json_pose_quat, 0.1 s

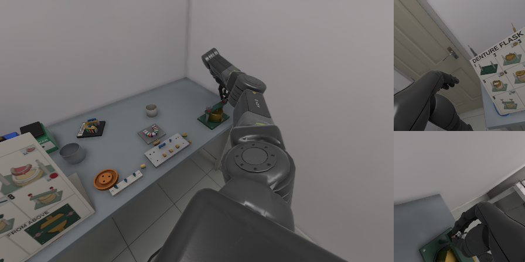R 270 -775 873, 0 0 -100, -97 -26 0, 5, tips 13 35 123, 22 51 123, 6 60 126, -10 40 60, -21 40 55. L 397 361 1066, 34 0 -94, -94 0 -34, 96, tips 15 12 123, 21 -106 124, 4 -106 125, -13 -107 122, -28 -104 102. Base. Head -60 43. Camera 82 -73 1318, 30 -63 -72, -86 -50 9
{"right": {"position": [0.270, -0.775, 0.873], "rotation": [0.001, -0.792, 0.610, 0.000], "gripper": 0.005, "thumb": [0.013, 0.035, 0.123], "index": [0.022, 0.051, 0.123], "middle": [0.006, 0.060, 0.126], "ring": [-0.010, 0.040, 0.060], "little": [-0.021, 0.040, 0.055]}, "left": {"position": [0.397, 0.361, 1.066], "rotation": [0.124, -0.697, 0.695, -0.123], "gripper": 0.096, "thumb": [0.015, 0.012, 0.123], "index": [0.021, -0.106, 0.124], "middle": [0.004, -0.106, 0.125], "ring": [-0.013, -0.107, 0.122], "little": [-0.028, -0.104, 0.102]}, "base": [0.000, 0.000, 0.000], "head": [-1.043, 0.749]}

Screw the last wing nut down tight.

{"right": {"position": [0.270, -0.776, 0.873], "rotation": [-0.002, -0.733, 0.680, 0.001], "gripper": 0.000, "thumb": [0.019, 0.055, 0.115], "index": [0.021, 0.046, 0.121], "middle": [0.005, 0.045, 0.119], "ring": [-0.010, 0.040, 0.058], "little": [-0.021, 0.041, 0.053]}, "left": {"position": [0.397, 0.361, 1.065]}}
